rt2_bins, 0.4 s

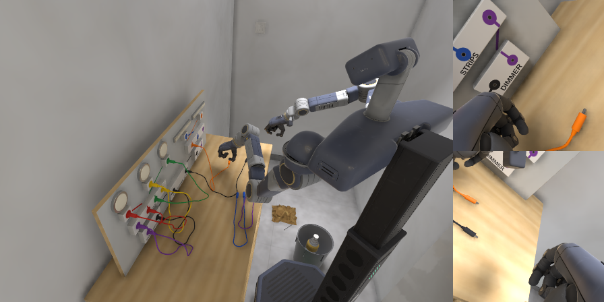R 563 -169 144, 7 -12 -99, 85 53 0, 12, tips 17 28 106, 17 66 107, 7 44 74, -10 41 66, -21 39 59. L 596 126 68, -6 13 -99, -89 -45 0, 11, tips 17 -28 106, 18 -66 108, 6 -43 74, -10 -41 66, -21 -39 60. Base. Camera -244 697 878, 67 -45 -59, -55 -84 2

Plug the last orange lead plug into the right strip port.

0 128 128 128 128 128 128 225 128 128 128 128 128 128 128 128 128 128 128 128 128 128 128 130 132 140 147 137 107 226 128 128 128 128 128 128 128 128 128 128 128 128 128 128 128 128 128 128
